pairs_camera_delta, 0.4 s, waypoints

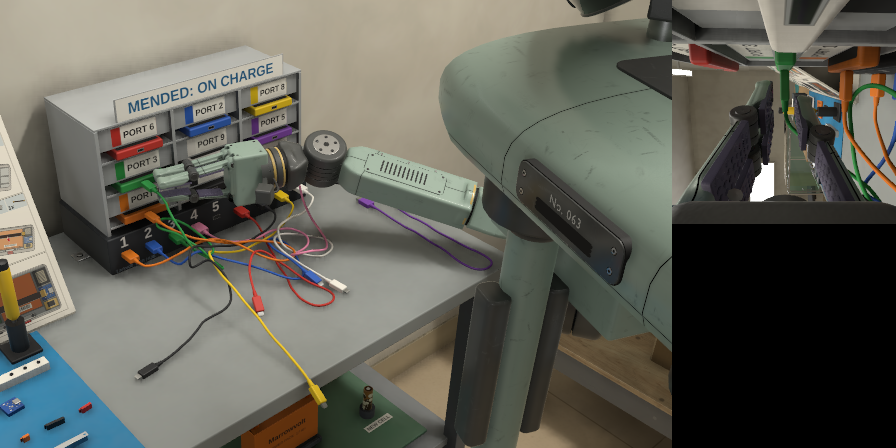R -247 -55 1228, -92 19 -33, -1 85 53, 18. Base. Camera 737, 2 -85 -52

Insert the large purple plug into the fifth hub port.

position x=+57 y=-10 z=-1 rotation rx=+13.2 ry=+8.4 rz=-16.4 grip=+32 | base forward=+0 left=+1 turn_left=+0.0
